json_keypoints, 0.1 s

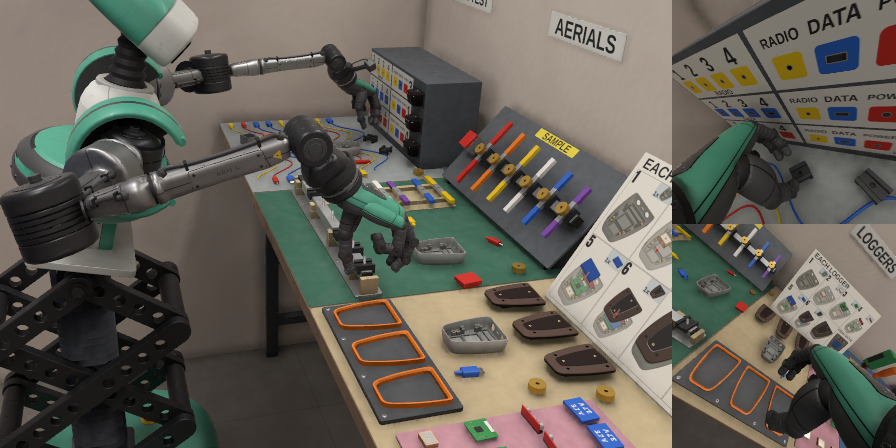R 397 -502 172, 0 0 -100, 100 2 0, 51, tips 16 14 124, 24 79 125, 6 80 125, -10 40 66, -21 39 60. L 736 496 55, 13 -15 -98, -78 -63 -1, 33, tips 15 -23 124, 23 -70 125, 7 -71 125, -10 -40 66, -22 -39 59. Base. Camera 64 -1384 670, 27 86 -42, 96 -28 4
{"right": {"points": [397.2, -501.9, 292.3, 361.7, -503.0, 172.4, 432.4, -501.4, 172.3], "thumb": [15.5, 13.6, 124.2], "index": [23.8, 79.0, 125.3], "middle": [6.5, 79.6, 125.0], "ring": [-9.8, 40.3, 65.8], "little": [-21.4, 38.9, 59.6]}, "left": {"points": [720.2, 514.1, 172.1, 715.6, 479.1, 54.4, 757.0, 512.3, 54.9], "thumb": [14.9, -22.9, 124.2], "index": [23.2, -70.5, 125.3], "middle": [6.6, -71.4, 125.1], "ring": [-9.8, -40.3, 66.0], "little": [-21.6, -39.3, 59.3]}, "base": [0.0, 0.0, 0.000]}

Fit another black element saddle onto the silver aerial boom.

{"right": {"points": [397.2, -501.8, 292.3, 361.7, -502.9, 172.4, 432.4, -501.3, 172.3], "thumb": [15.6, 14.2, 124.4], "index": [23.8, 79.2, 125.3], "middle": [6.4, 79.7, 125.0], "little": [-21.6, 38.9, 59.3]}, "left": {"points": [721.2, 512.9, 169.7, 716.6, 477.9, 51.9, 758.2, 511.3, 52.4], "thumb": [14.8, -23.0, 124.2], "middle": [6.6, -70.8, 125.1], "ring": [-9.9, -40.4, 66.0], "little": [-21.1, -39.1, 58.6]}, "base": [0.0, -0.1, 0.000]}
